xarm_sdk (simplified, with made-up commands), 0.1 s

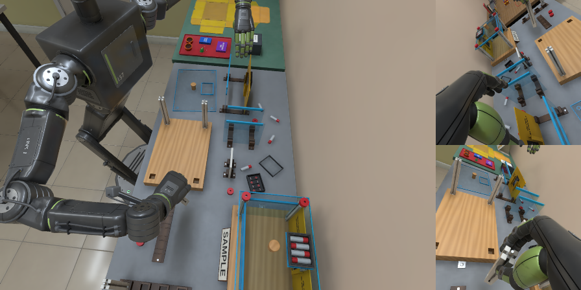R 414 -296 225, -18 19 -96, 11 98 18, 17, tips 15 28 124, 23 60 125, 6 59 125, -10 43 56, -22 42 51. L 390 333 314, 4 -7 -100, -42 90 -8, 96, tips 15 12 123, 21 -106 124, 4 -106 125, -13 -107 122, -28 -104 102. Base. Camera 635 -506 892, -19 52 -83, 92 39 3
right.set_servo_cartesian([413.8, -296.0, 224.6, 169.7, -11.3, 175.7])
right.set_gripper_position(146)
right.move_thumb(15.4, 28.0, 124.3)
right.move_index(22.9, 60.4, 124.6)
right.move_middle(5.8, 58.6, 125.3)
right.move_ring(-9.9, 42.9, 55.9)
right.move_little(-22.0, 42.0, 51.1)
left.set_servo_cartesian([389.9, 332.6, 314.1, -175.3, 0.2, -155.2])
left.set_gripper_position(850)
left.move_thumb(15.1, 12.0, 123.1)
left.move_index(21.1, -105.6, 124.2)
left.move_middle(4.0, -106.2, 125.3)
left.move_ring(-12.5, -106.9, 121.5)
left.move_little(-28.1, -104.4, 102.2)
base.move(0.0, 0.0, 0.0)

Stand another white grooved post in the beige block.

right.set_servo_cartesian([411.4, -257.8, 224.5, 169.2, -9.4, 184.8])
right.set_gripper_position(18)
right.move_thumb(14.5, 46.9, 118.3)
right.move_index(21.9, 53.9, 122.6)
right.move_middle(5.5, 47.1, 120.1)
right.move_ring(-10.0, 43.2, 55.7)
right.move_little(-21.6, 42.1, 51.2)
left.set_servo_cartesian([389.9, 332.7, 314.0, -175.3, 0.2, -155.2])
base.move(0.0, -0.1, 0.0)
